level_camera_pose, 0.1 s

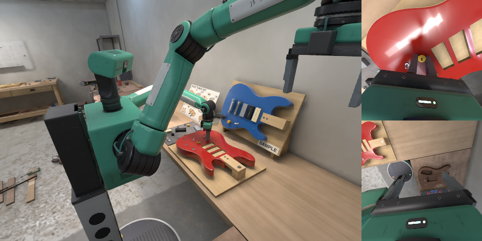R 271 113 346, 0 100 0, 49 0 -87, 110. L 138 572 968, 0 100 0, -25 0 -97, 20. Base. Camera 655, -3 41 91, 100 6 0
R568528336500600500549500413110 L535643492500600500475500403020 B500500500

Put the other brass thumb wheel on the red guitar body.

L535643492500600500476500403030
